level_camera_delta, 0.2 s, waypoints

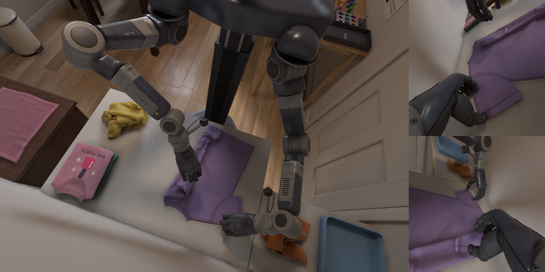R 6 732 188, 1 100 -2, 47 -2 -88, 40, tips 15 19 124, 21 75 125, 4 75 125, -13 75 122, -28 77 109. L 181 819 3, -1 100 0, 100 1 2, 56, tips 15 -11 124, 21 -82 125, 4 -82 125, -12 -82 122, -28 -85 109. Base. Camera 1615, 7 91 41, 100 -7 0

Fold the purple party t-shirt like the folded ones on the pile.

R500500500500500500501t500500500i500500500m500500500r500500500l500500500 L500502500500500500499t500499500i500500500m500499501r500502500l500502500
